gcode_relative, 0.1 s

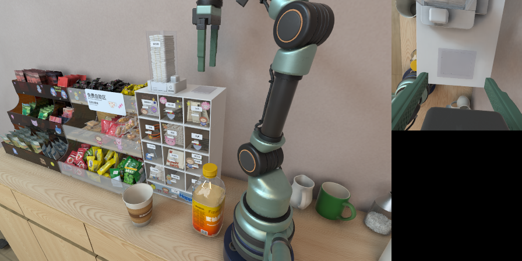R 213 -170 1317, 3 -2 -100, 0 -100 2, 80. Camera 16 375 1389, 35 -83 -43, -92 -39 0

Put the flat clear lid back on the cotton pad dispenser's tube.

G91 G1 X0.0 Y0.2 Z-2.4
